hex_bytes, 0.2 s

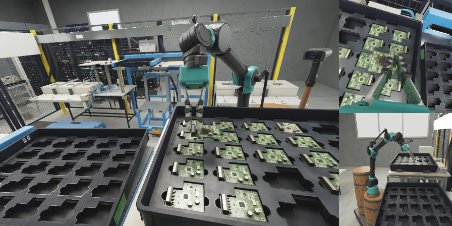R 55 211 357, -9 79 -61, -99 1 16, 10. Camera 1583, -2 44 90, 100 6 0

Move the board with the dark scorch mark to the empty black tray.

73DA1974380E8067FBFFF
